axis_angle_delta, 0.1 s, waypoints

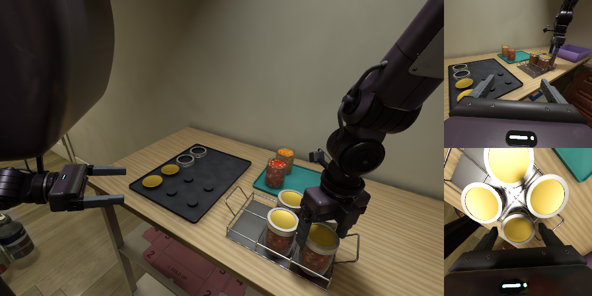R 59 -487 103, 0 0 -100, 1 -100 0, 88. L 248 -63 155, 12 -98 -18, -99 -12 0, 100. Base. Camera -192 -202 476, 85 -21 -48, -22 -98 3

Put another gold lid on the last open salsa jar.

right position: 1.2 0.7 4.7; rotation: -0.43 0.90 -0.02 0.1
left position: -0.1 0.0 -0.1; rotation: 0.06 -0.34 -0.94 0.3
base: 0.0 0.0 0.0
